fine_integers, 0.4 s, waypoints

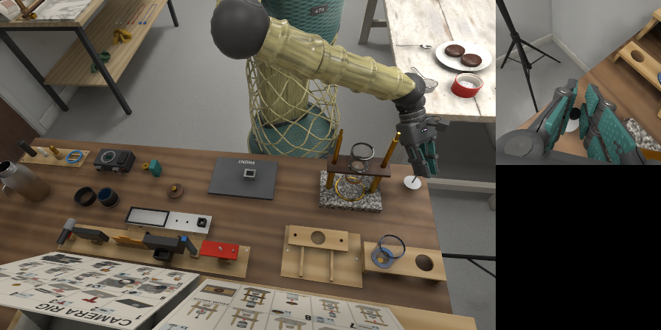R 785 67 115, 67 8 -74, 11 -99 0, 14. Camera 1103 -476 846, -57 9 -81, 30 95 -11
78482,6702,11467,-28829,-1563,-11250,1429

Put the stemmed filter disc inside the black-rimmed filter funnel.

70888,1210,23730,-29404,558,-11473,20
